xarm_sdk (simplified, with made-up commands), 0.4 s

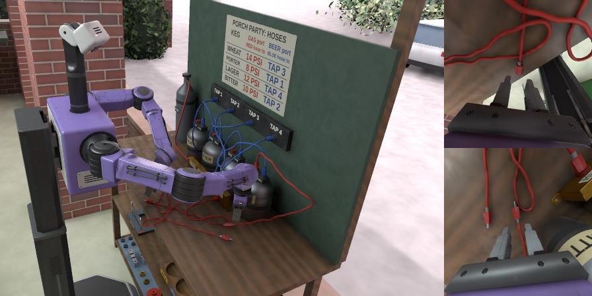R 551 -324 78, 1 13 -99, 59 80 12, 31. L 303 -18 67, -20 28 -94, -81 -58 0, 31. Base. Camera -166 -1292 984, 48 75 -45, 86 -50 8
right.set_servo_cartesian([550.7, -323.6, 77.5, 173.2, -3.9, 144.3])
right.set_gripper_position(282)
left.set_servo_cartesian([303.5, -18.0, 67.5, -179.9, 20.1, -54.2])
left.set_gripper_position(278)
base.move(0.0, 0.0, 0.0)

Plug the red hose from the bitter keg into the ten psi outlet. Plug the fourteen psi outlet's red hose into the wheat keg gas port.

right.set_servo_cartesian([545.2, -317.9, 59.0, 172.8, -3.6, 144.4])
right.set_gripper_position(255)
left.set_servo_cartesian([303.9, -18.0, 46.3, -179.9, 20.1, -50.0])
base.move(-0.1, 0.0, 0.0)
